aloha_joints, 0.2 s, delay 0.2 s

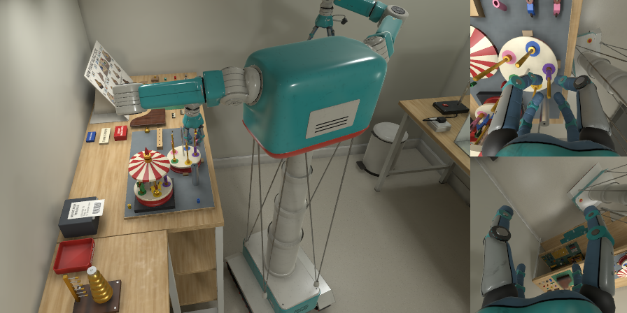R joints 69 75 -50 101 -83 102 132, 447 -370 381, 0 0 -100, 0 100 0, 126, tips 0 -73 123, 72 0 123, 0 72 123, -72 0 123. L joints 39 81 -68 135 -115 72 6, 274 338 141, -1 1 -100, 50 -87 -1, 29, tips 0 21 123, 22 0 123, 0 -21 123, -21 0 123. Torso joints 632. Base. Camera -811 673 1010, 68 -33 -65, -42 -91 2
[0.677, 1.412, -1.184, 2.354, -2.007, 1.258, 0.103, 0.23, 0.000, 0.021, 0.123, 0.022, 0.000, 0.123, 0.000, -0.021, 0.123, -0.021, 0.000, 0.123, 1.203, 1.315, -0.873, 1.760, -1.455, 1.786, 2.296, 1.00, 0.000, -0.073, 0.123, 0.072, 0.000, 0.123, 0.000, 0.072, 0.123, -0.072, 0.000, 0.123, 0.632, 0.000, 0.000, 0.000]

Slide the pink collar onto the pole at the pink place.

[0.800, 1.394, -1.112, 2.311, -1.840, 1.353, 0.042, 0.24, 0.000, 0.021, 0.123, 0.022, 0.000, 0.123, 0.000, -0.022, 0.123, -0.022, 0.000, 0.123, 1.204, 1.313, -0.874, 1.756, -1.456, 1.786, 2.295, 1.00, 0.000, -0.073, 0.123, 0.072, 0.000, 0.123, 0.000, 0.072, 0.123, -0.072, 0.000, 0.123, 0.632, 0.000, 0.000, 0.000]
